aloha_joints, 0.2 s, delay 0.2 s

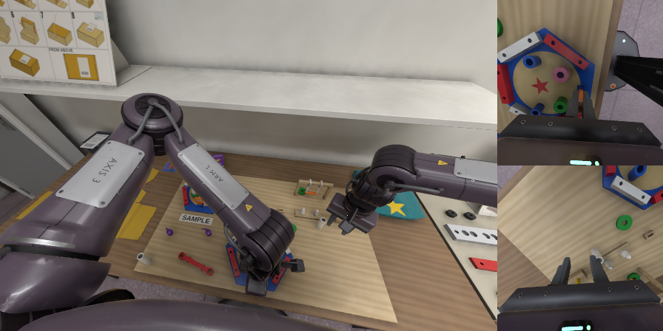R joints 116 54 -127 121 -69 5 4, 400 -235 100, 0 0 -100, 50 87 0, 37. L joints 99 4 -112 129 -68 -7 122, 236 4 55, 1 1 -100, -100 0 -1, 6. Torso joints 691. Base. Camera 134 11 622, 68 11 -73, 16 -99 0
[1.721, 0.071, -1.958, 2.246, -1.193, -0.119, 2.127, 0.05, 2.025, 0.940, -2.213, 2.120, -1.206, 0.084, 0.065, 0.33, 0.691, 0.000, 0.000, 0.000]

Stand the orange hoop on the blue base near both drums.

[1.700, 0.063, -1.984, 2.228, -1.180, -0.146, 2.113, 0.00, 2.024, 0.939, -2.213, 2.119, -1.206, 0.085, 0.064, 0.33, 0.691, 0.000, 0.000, 0.000]
